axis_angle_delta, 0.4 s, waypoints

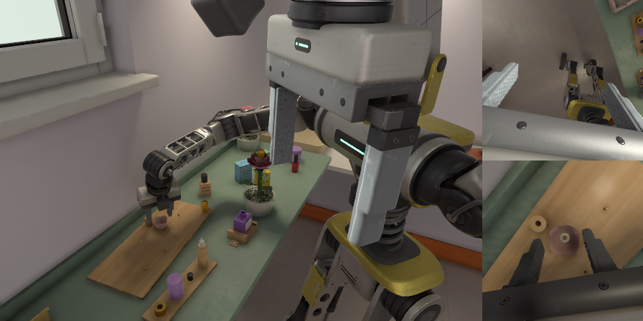R 475 -345 59, 5 -30 -95, -99 -16 0, 51. L 397 282 517, 0 0 -100, 0 -100 0, 110. Base. Camera 536 471 655, -32 -82 -46, -93 36 1

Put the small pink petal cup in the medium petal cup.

right position: 0.0 0.0 -1.3; rotation: 0.57 -0.74 0.37 0.1
base: 0.0 0.0 0.0
